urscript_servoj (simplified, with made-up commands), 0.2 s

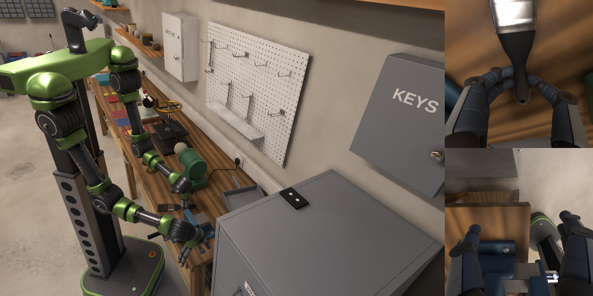R joints 6 14 76 35 -68 117, 600 -221 64, 1 0 -100, -65 -76 -1, 126, tips 0 -75 146, 12 74 147, -12 74 147. L joints -27 7 78 148 108 124, 440 94 16, 0 -1 -100, -18 98 -1, 20, tips 0 22 144, 12 -16 146, -12 -14 146. Torso joints 816. Camera 824 -922 1151, -16 82 -55, 97 23 6
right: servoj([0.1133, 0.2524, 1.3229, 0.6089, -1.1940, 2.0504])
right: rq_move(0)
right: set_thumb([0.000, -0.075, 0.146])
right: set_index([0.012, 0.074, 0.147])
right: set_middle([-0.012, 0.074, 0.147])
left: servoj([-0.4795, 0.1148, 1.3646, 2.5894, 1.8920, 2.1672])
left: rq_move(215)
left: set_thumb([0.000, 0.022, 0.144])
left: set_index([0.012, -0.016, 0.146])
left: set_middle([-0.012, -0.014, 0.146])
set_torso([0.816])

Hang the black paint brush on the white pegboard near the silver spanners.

left: servoj([-0.4783, 0.1114, 1.3701, 2.5938, 1.8907, 2.1653])
left: rq_move(245)
left: set_thumb([0.000, -0.006, 0.131])
left: set_index([0.012, 0.005, 0.137])
left: set_middle([-0.012, 0.006, 0.137])
